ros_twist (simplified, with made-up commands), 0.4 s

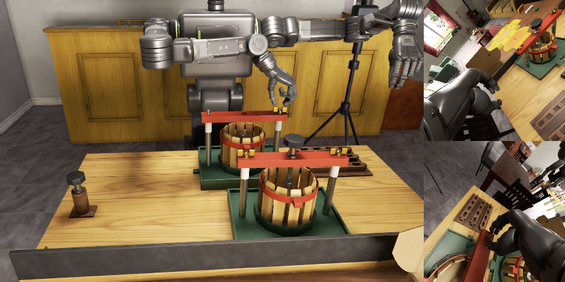R 288 203 266, 0 -1 -100, 8 100 -1, 21, tips 15 29 124, 24 65 125, 7 65 125, -10 40 66, -22 39 60. L 419 505 371, 0 0 -100, -96 26 0, 19, tips 15 -29 125, 24 -64 126, 7 -64 126, -10 -40 66, -21 -39 60. Base. Camera 1340 -110 674, -88 7 -46, 7 100 0

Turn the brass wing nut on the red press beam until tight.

right_twist: {linear: {x: 0.000, y: -0.007, z: -0.003}, angular: {x: 0.00, y: 0.00, z: 1.62}}
right_gripper: {position: 0.021}
right_thumb: {thumb_x: 0.000, thumb_y: 0.000, thumb_z: 0.000}
right_index: {index_x: 0.000, index_y: 0.000, index_z: 0.000}
right_middle: {middle_x: 0.000, middle_y: 0.000, middle_z: 0.000}
right_ring: {ring_x: 0.000, ring_y: 0.000, ring_z: 0.000}
right_little: {little_x: 0.000, little_y: 0.000, little_z: 0.000}
left_twist: {linear: {x: 0.001, y: 0.001, z: -0.001}, angular: {x: 0.00, y: 0.00, z: 0.00}}
left_gripper: {position: 0.019}
left_thumb: {thumb_x: 0.000, thumb_y: 0.000, thumb_z: 0.000}
left_index: {index_x: 0.000, index_y: 0.000, index_z: 0.000}
left_middle: {middle_x: 0.000, middle_y: 0.000, middle_z: 0.000}
left_ring: {ring_x: 0.000, ring_y: 0.000, ring_z: 0.000}
left_little: {little_x: 0.000, little_y: 0.000, little_z: 0.000}
cmd_vel: {linear: {x: 0.000, y: 0.000}, angular: {z: 0.000}}
